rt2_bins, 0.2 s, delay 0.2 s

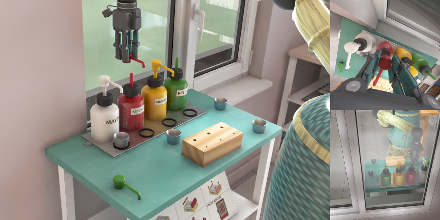R 854 69 270, 1 0 -100, 31 -95 0, 30. Camera -298 719 751, 72 -51 -46, -56 -83 5

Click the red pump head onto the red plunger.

0 122 124 113 128 128 128 205
